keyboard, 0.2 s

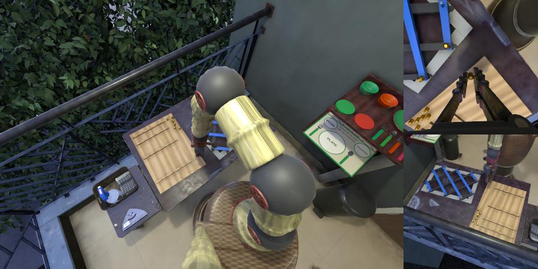R -7 986 339, 0 100 0, -10 0 -100, 14. Base. Camera 1682, 0 90 43, 100 0 0

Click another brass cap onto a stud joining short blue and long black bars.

> d40 r11 w10 x14
